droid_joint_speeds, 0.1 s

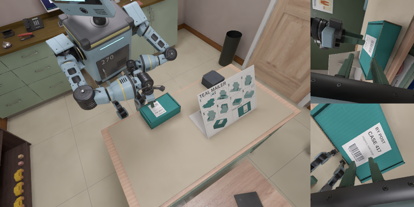R joints 104 16 -92 91 81 -83 14, 485 -14 130, 2 5 -100, 89 -47 0, 31. L joints 68 25 -107 135 -40 -102 -3, 361 34 151, 95 -21 -24, -24 5 -97, 40. Torso joints 442. Base. Camera 994 -343 917, -50 35 -79, 67 74 -10

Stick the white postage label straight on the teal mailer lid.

[0.11, 0.51, 0.21, 0.36, 0.09, 0.08, -0.17, 0.57, -0.01, 0.01, -0.01, -0.01, -0.01, 0.01, 0.02, 0.64, 0.005, 0.000, 0.000, 0.00]
